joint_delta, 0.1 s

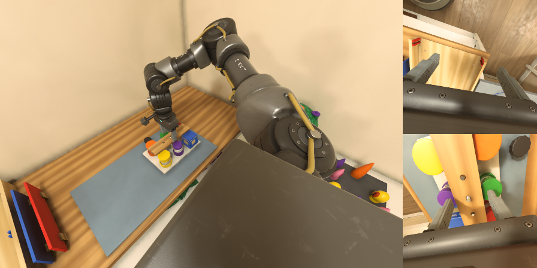R joints 104 46 -124 103 -65 4 -120, 504 -369 916, 0 0 -100, 100 -10 0, 66. L joints -8 123 5 132 -64 20 140, 334 475 1081, 0 0 -100, 0 100 0, 110. Torso joints 762. Base. Head -54 48. Camera 96 -64 1456, 39 -55 -74, -81 -58 0

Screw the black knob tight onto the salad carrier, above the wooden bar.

R510445516417480552494485 L498500500497501500498500 B500500500
